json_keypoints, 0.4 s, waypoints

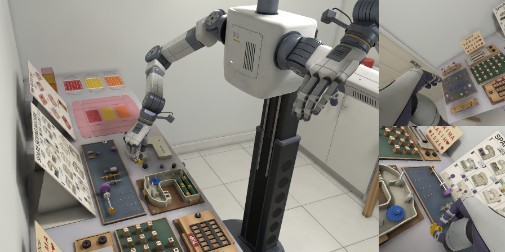R 474 -146 82, 1 0 -100, 93 36 1, 1, tips 15 35 124, 16 57 125, 7 44 64, -10 41 57, -22 41 51. L 320 473 535, 0 0 -100, -100 0 0, 96, tips 15 12 123, 21 -106 124, 4 -106 125, -13 -107 122, -28 -104 102. Base. Camera 939 921 859, -48 -74 -48, -85 53 4
{"right": {"points": [472.5, -146.0, 202.2, 463.9, -149.6, 82.1, 483.3, -142.1, 82.3], "thumb": [15.3, 34.8, 124.0], "index": [16.2, 56.8, 125.3], "middle": [6.7, 44.4, 63.9], "ring": [-9.6, 41.2, 56.9], "little": [-21.6, 40.8, 51.2]}, "left": {"points": [320.0, 472.7, 655.1, 262.0, 472.7, 535.1, 378.0, 472.8, 535.1], "thumb": [15.0, 12.0, 123.1], "index": [21.1, -105.7, 124.2], "middle": [4.0, -106.2, 125.3], "ring": [-12.6, -106.9, 121.5], "little": [-28.2, -104.4, 102.2]}, "base": [0.0, 0.0, 0.000]}

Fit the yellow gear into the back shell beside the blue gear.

{"right": {"points": [418.7, -70.7, 189.9, 410.3, -75.9, 69.9, 426.8, -64.4, 69.9], "thumb": [16.1, 45.8, 120.4], "index": [17.8, 46.5, 121.6], "middle": [6.7, 45.4, 62.1], "ring": [-10.6, 42.2, 56.0], "little": [-21.2, 40.8, 51.1]}, "left": {"points": [319.9, 472.8, 654.8, 261.9, 472.8, 534.8, 377.9, 472.9, 534.8]}, "base": [0.0, 0.1, 0.000]}
